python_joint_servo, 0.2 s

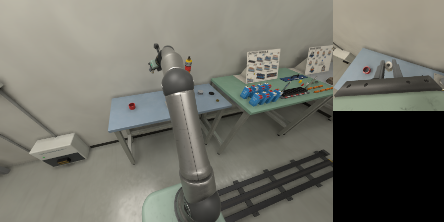R joints -6 36 -21 64 53 46 123, 802 13 1058, 69 32 -64, 42 -91 0, 20. Torso joints 380. Base. Camera 12 128 1396, 70 -20 -69, -27 -96 0
arm.servo_j([-0.105, 0.632, -0.364, 1.117, 0.917, 0.808, 2.150])
arm.gripper.move(0.020)
torso.move(0.380)
base.move(0.000, 0.000, 0.000)

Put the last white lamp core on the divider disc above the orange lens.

arm.servo_j([-0.052, 0.591, -0.372, 1.107, 0.910, 0.880, 2.141])
arm.gripper.move(0.010)
